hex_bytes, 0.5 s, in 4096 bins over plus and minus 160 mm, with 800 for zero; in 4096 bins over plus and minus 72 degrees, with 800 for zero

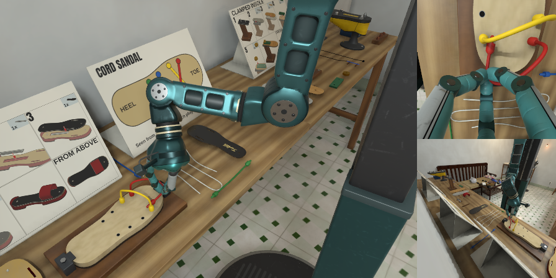R -119 592 558, -19 98 -1, -40 -6 91, 0, tips 0 -5 153, 7 4 155, -8 5 154. Base. Camera 669, -1 62 79, 100 1 0

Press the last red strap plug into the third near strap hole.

8687C46416B088D62FF59800800800800800800800800800800800800
